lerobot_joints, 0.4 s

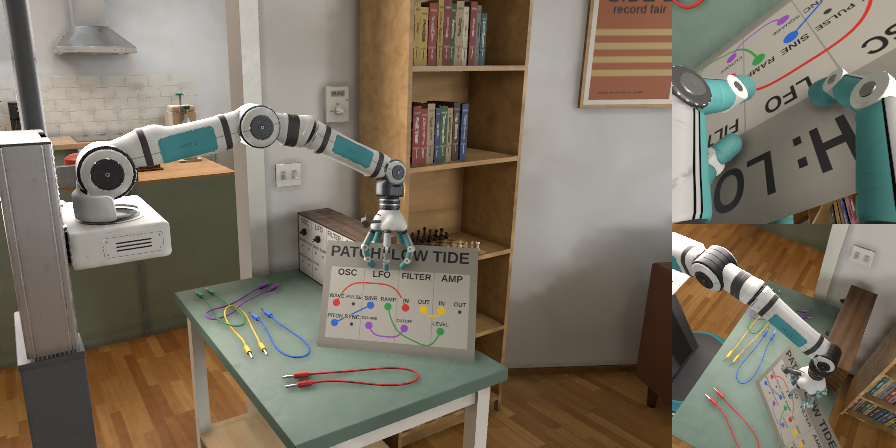R joints 5 70 46 -10 70 -52, 756 -98 210, -12 -15 -98, 62 76 -19, 81, tips 0 -48 147, 41 -13 146, 29 41 147, -29 37 146, -41 -17 146. Torso joints 796. Base. Camera -113 -1311 735, 48 83 -27, 86 -50 -1
{"j1.pos": 4.9, "j2.pos": 70.5, "j3.pos": 45.9, "j4.pos": -9.5, "j5.pos": 69.7, "j6.pos": -52.1, "grip.pos": 51, "thumb_x.pos": 0.0, "thumb_y.pos": -47.9, "thumb_z.pos": 146.7, "index_x.pos": 41.2, "index_y.pos": -13.5, "index_z.pos": 145.7, "middle_x.pos": 29.0, "middle_y.pos": 40.7, "middle_z.pos": 146.8, "ring_x.pos": -28.9, "ring_y.pos": 37.5, "ring_z.pos": 146.1, "little_x.pos": -41.1, "little_y.pos": -17.0, "little_z.pos": 145.9, "t1.pos": 795.5, "forward.pos": 0.0, "left.pos": 0.0, "turn_left.pos": 0.0}

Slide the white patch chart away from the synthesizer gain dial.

{"j1.pos": 3.9, "j2.pos": 67.6, "j3.pos": 51.7, "j4.pos": -11.0, "j5.pos": 65.0, "j6.pos": -63.3, "grip.pos": 42, "thumb_x.pos": 0.0, "thumb_y.pos": -48.1, "thumb_z.pos": 146.7, "index_x.pos": 48.1, "index_y.pos": -5.6, "index_z.pos": 145.9, "middle_x.pos": 23.9, "middle_y.pos": 17.6, "middle_z.pos": 140.8, "ring_x.pos": -25.9, "ring_y.pos": 25.5, "ring_z.pos": 144.1, "little_x.pos": -49.1, "little_y.pos": 4.0, "little_z.pos": 144.0, "t1.pos": 795.4, "forward.pos": 0.0, "left.pos": 0.0, "turn_left.pos": 0.0}
